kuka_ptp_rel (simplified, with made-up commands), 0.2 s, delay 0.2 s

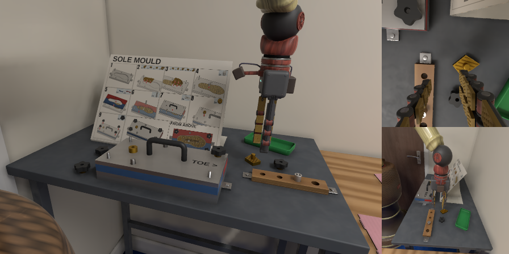R joints 30 29 30 77 0 44 58, 590 -325 87, 1 0 -100, 100 3 1, 44. Torso joints 246. Camera 17 -252 320, 92 19 -35, 21 -98 3

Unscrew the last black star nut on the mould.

PTP_REL {A1 -1.62, A2 -3.25, A3 0.91, A4 3.40, A5 0.04, A6 -0.88, A7 23.90}
